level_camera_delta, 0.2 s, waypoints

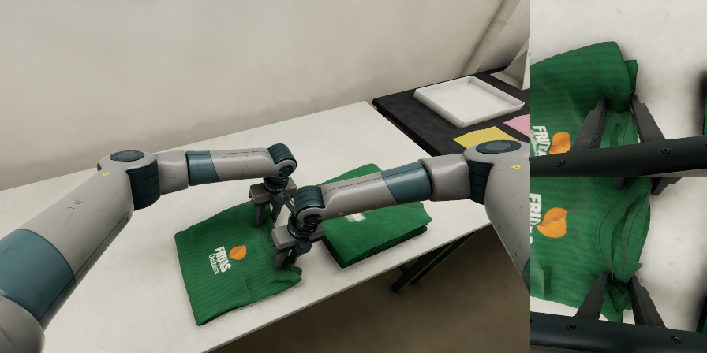R 56 721 316, -17 98 -6, 91 18 39, 37. L 3 722 456, -13 99 -5, 91 14 39, 41. Base. Head 0 48. Camera 738, 0 75 67, 100 0 0

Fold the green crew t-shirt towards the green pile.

R501505500500500499501 L496507498499500502499 B500500500
